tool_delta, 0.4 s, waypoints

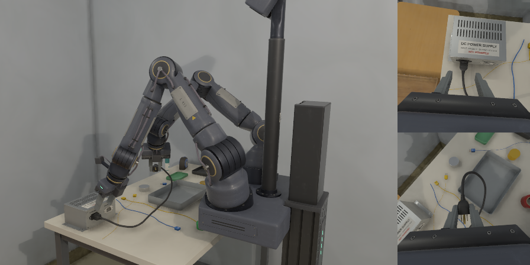R -171 425 1363, -9 87 49, 98 0 19, 24. L -338 510 1189, -42 87 26, 51 0 86, 50. Base. Camera 612, 0 20 98, 100 -1 0

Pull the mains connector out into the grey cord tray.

R500500500500500500476 L501500548500500500489 B500500500
